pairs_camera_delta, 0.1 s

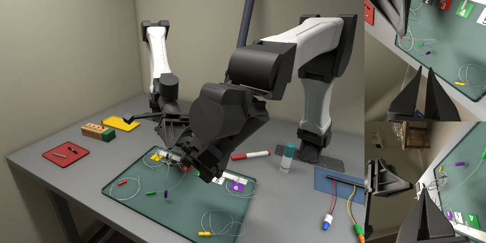R -34 61 527, 29 69 -66, -33 72 61, 0. L 25 78 456, -51 62 59, 77 63 0, 13. Camera 422, -1 -89 -46

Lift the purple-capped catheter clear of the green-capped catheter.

R: position x=-2 y=-3 z=+4 rotation rx=-2.6 ry=-2.0 rz=-4.0 grip=-1 | L: position x=-7 y=-2 z=+6 rotation rx=+8.4 ry=-3.5 rz=-6.6
